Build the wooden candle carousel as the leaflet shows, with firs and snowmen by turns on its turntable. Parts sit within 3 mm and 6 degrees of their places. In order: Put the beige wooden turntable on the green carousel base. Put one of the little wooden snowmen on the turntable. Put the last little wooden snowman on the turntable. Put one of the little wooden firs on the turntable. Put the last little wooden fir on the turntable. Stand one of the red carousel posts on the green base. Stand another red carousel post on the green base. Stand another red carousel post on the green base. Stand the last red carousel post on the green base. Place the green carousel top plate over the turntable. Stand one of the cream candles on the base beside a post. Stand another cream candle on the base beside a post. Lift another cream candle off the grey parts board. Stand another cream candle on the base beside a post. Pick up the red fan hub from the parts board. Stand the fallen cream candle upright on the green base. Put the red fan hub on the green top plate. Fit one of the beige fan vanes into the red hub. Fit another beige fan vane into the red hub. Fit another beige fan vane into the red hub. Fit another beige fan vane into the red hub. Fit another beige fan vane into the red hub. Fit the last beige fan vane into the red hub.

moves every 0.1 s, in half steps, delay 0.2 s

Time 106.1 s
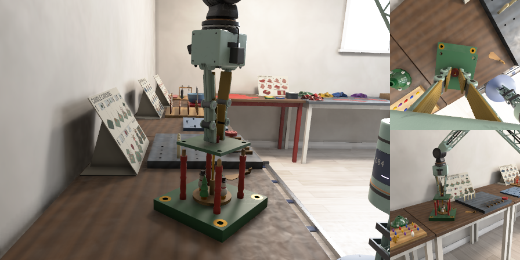C513 R514544429499600500565500576025e605396468

R500510500
R500510500
R500508500
R500508500
R500510500
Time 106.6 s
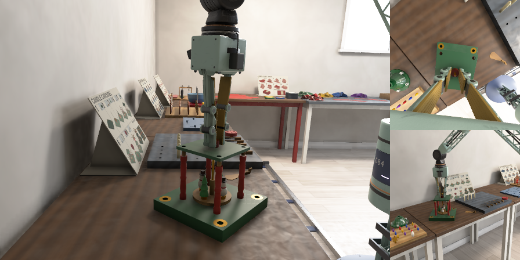C513 R514547429499600500565500576025e605397467

R500510500
R500510500
R500510500
R500510500
hold
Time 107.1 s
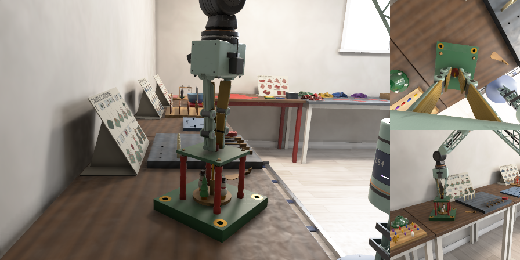C513 R514550429499600500565500576025e603398467

hold
R500500500
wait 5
R500500500500500500510
hold
hold
hold
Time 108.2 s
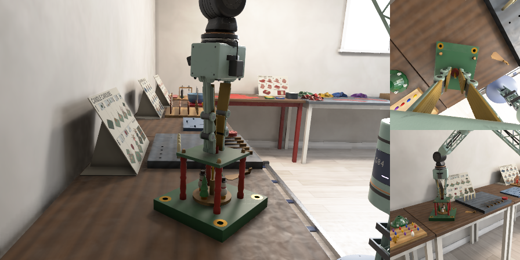C513 R514551429499600500565500576028e603399467

R500494500
R500484500
R498470502500498500500
R493456507
R480456520500494500500
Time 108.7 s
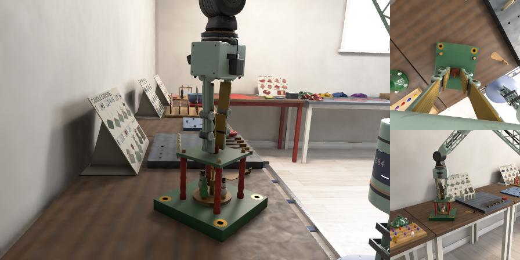C513 R514549429499600500565500576035e604397467

R460468538500490500500
R444488558500486498500
R433500573500482498500
R432508581500478500500
R435512587500474500500
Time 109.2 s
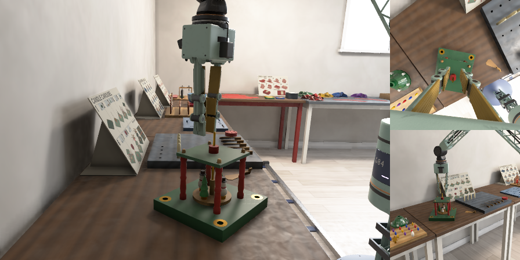C513 R504540438499600500558500582035e600399475

R441516593500472502500
R448516596500472502500
R458518601502472502500
R469522604502472502500
R481522607502472502500
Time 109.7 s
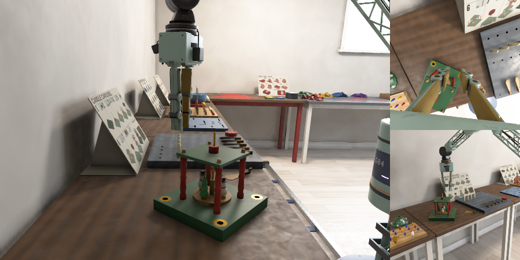C513 R490543460500600499538501592035e591405485

R489522608502472502500
R497526605502472502500
R505528606502474502500
R510530601502478502500
R511534591502482500500
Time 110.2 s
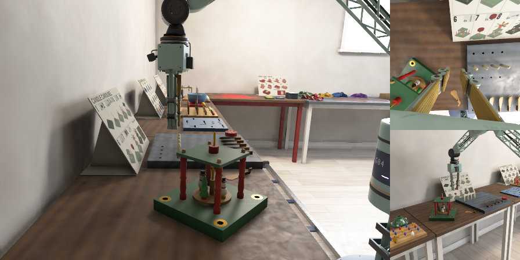C513 R485550491500600499510501600035e586407504

R512538573502486500500
R509542547502490500500
R507538525
R501530508
R500516502
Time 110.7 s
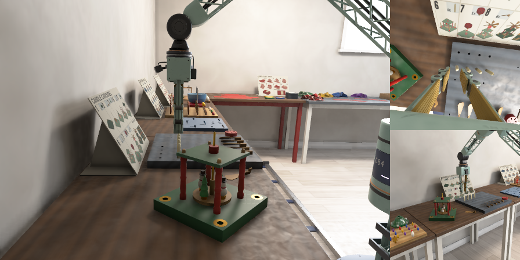C513 R487560510500600499495501600035e584409513

R500506500
hold
hold
hold
R500508498500500500492
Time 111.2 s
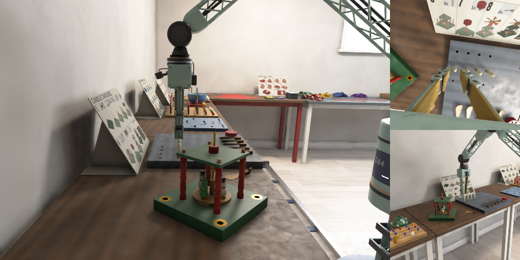C513 R487563511500600500496500600035e583410513

R500518500
R500534500
R500542500
R500544500
R500538500
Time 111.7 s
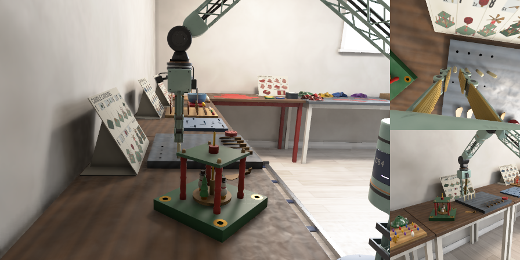C513 R488570511501600500496500600027e581414513

R500528500
R500518500
R500506500
hold
hold
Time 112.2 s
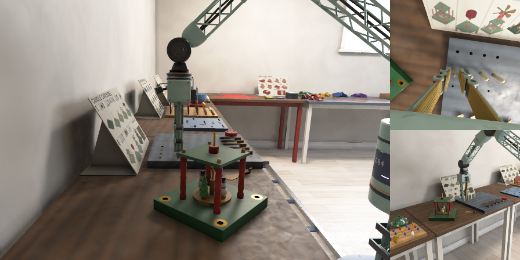C513 R487576511500600500496500600027e579417513

R500500500500500502480
hold
hold
hold
hold
hold
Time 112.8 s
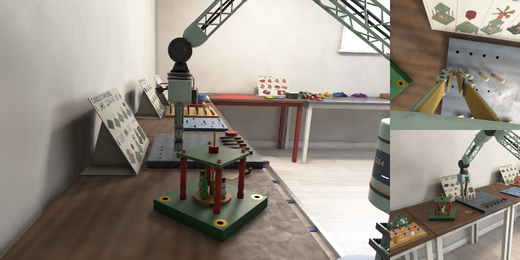C513 R487576511499600500496500600013e579416513

R500494500500500498494
R500482500
R500464500500500500500
R500446500
R499428494500504500500
R498412482500510498500
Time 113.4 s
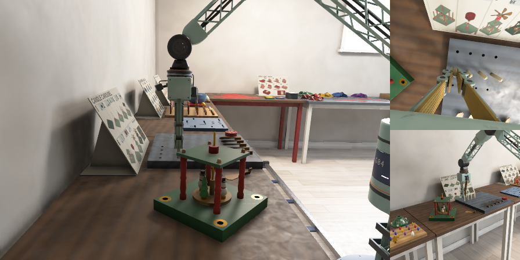C513 R487572511500600500496500600013e580415513

R496404466500514498500
R492408446502518498500
R493422428502520498500
R491436410500520498500
R494452400500522498500
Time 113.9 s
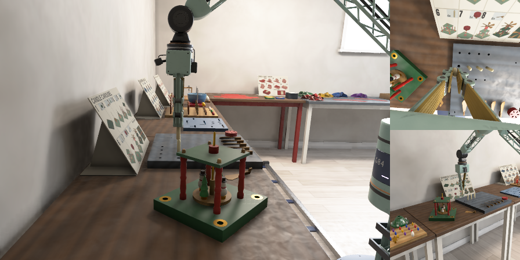C513 R487550504499600500506500600013e588404509

R495466392498524498500
R499476390498524498500
R503482389498524500500
R507486389498526500500
R511488388498526500500
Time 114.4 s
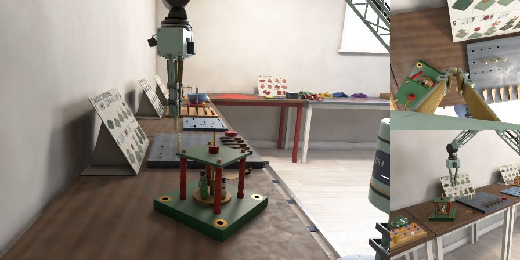C513 R485536475500600501529499596013e591403492

R515490388498526500500
R521492389498526500500
R525494393498526500500
R529494392496528500500
R535498394496526500500
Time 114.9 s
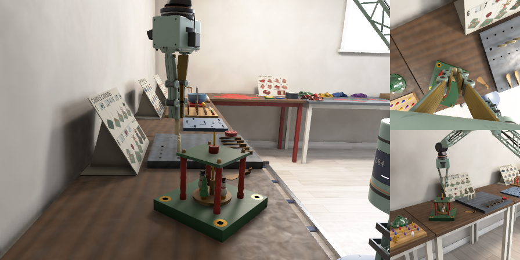C513 R489534445500600501552499586013e594405476

R539498395498524500500
R546498399498524498500
R554498402498524498500
R561502409498522498500
R566508417498520500500
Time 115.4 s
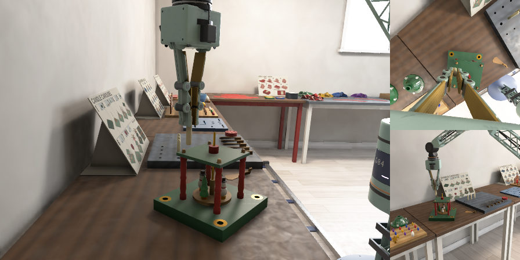C513 R500533417500600501571499571013e600404461

R559522432498516500500
R549538449498512498500
R531560469498512498500
R515582486498512498500
R504598498496510498500
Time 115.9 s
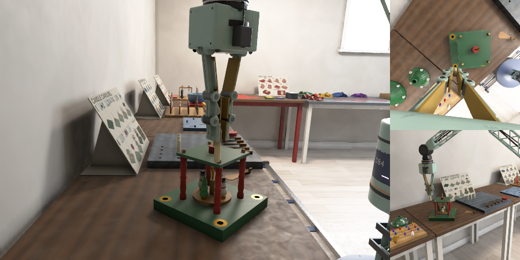C513 R514537400499600501580500559013e607402453

R500598500
R500584500
R500568500
R500550502500500502500
R500532502
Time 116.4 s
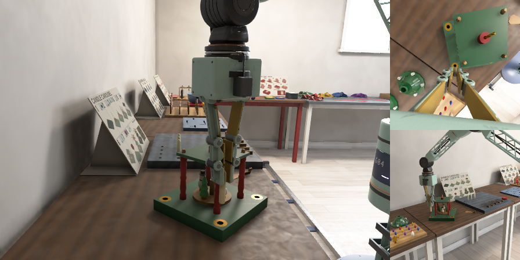C513 R516563398501600500584499554013e599413448

R500516500
hold
R500502500
hold
hold
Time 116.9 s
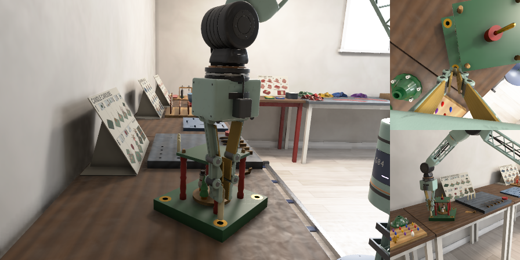C513 R516569398500600500584500554013e598415447

R500502500
R500506502
R500508502502500500500
R502510502
R502510500
R500510500
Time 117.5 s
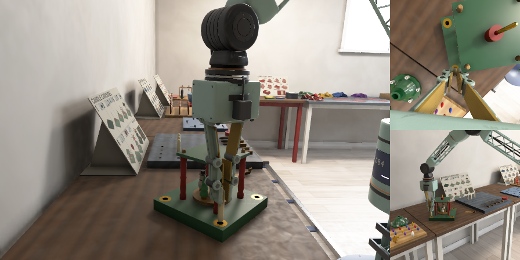C513 R516570398500600500584500554013e598416446

R500510500
R500510500
R500510500
R500508500
R498510500
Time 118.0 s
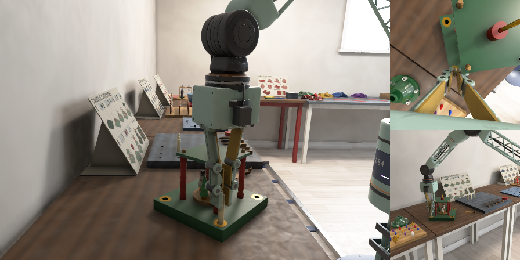C513 R516573398500600500584500554013e597417446

R500510500
R500510500
R500510500
R500508500
hold
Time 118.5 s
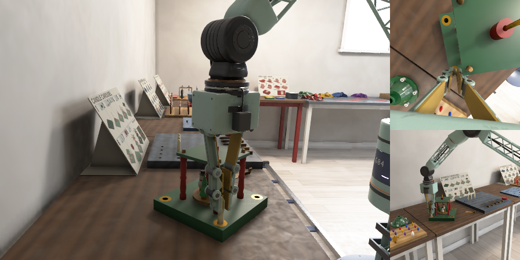C513 R516576398500600500584500554013e596419445

R500500500
hold
hold
hold
hold
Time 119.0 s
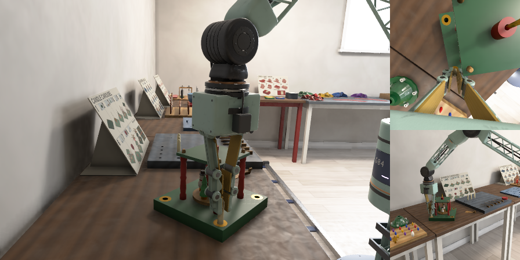C513 R516576398500600500584500554013e596419445

hold
R500500500500500500515
hold
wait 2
R500498500
R500488500
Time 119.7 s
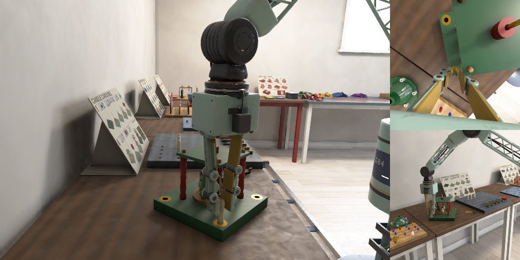C513 R516576398500600500584500554028e596419445

R500474500
R500456500
R500440500
R500424500
R500414500
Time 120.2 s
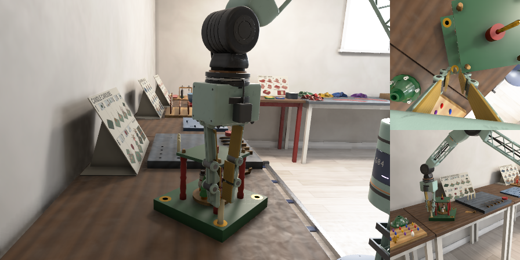C513 R516567398500600500584500554028e599414447

R498412502500496498500
R495420507500492498500
R480438520500492498500
R465460536502490498500
R448480560502486498500
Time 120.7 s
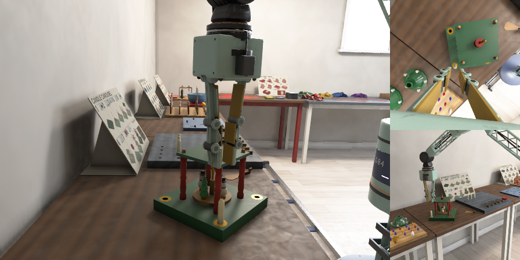C513 R514546400499600500582501557028e604405452

R438494577500482500500
R437502591500480500500
R444504596500478500500
R452506599500476500500
R456506603500474502500
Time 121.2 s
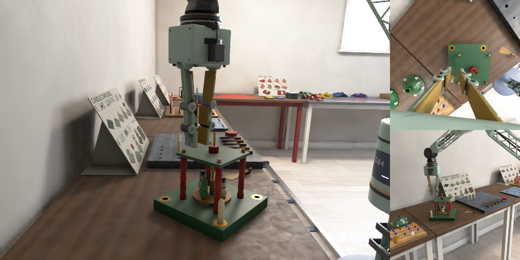C513 R500543420501600500571500570028e596407463

R463506604502474502500
R467508606502474502500
R471508608502474502500
R475508609502474502500
R479508609502472502500
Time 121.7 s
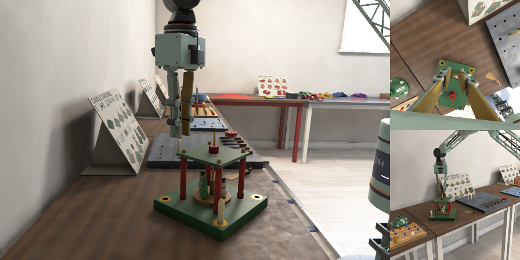C513 R490545448501600499552500586028e591408479

R481510609502472502500
R485510610502474500500
R489510610502474500500
R493512611502474502500
R497512611502476502500
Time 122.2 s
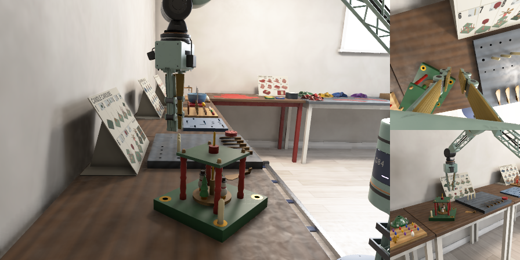C513 R485548478501600499528501596028e587407495

R499516609502478500500
R501522608502478500500
R505526608502478500500
R509532602504482502500
R507544590504484502500
